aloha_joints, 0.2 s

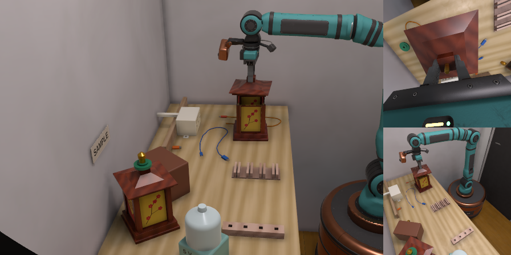R joints 19 -2 90 0 92 3, 604 -182 1079, 0 1 -100, 36 93 1, 33. Camera 984 1448 1723, -7 -88 -46, -99 10 -5
[0.326, -0.035, 1.563, 0.006, 1.614, 0.047, 0.30]

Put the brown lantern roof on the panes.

[0.387, -0.029, 1.606, 0.002, 1.569, -0.141, 0.00]
